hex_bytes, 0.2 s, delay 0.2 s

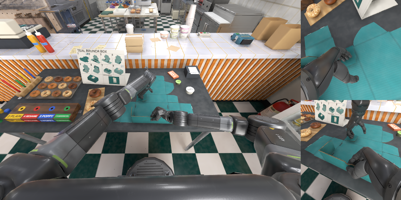R 10 593 320, -57 81 -9, -10 5 99, 0, tips 18 36 122, 20 48 124, 3 47 123, -12 46 121, -27 49 109. L -31 605 553, 39 88 27, 91 -42 3, 70, tips 15 -4 124, 21 -89 125, 4 -89 125, -12 -89 122, -28 -90 109. Base. Head -1 51. Camera 655, 0 78 62, 100 0 0

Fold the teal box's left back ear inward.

800800800800800800FFF8008008008008008008008008008008008008008008007F66F559A7A876D7E044E800800800800800800800800800800800800800800800800800800800800
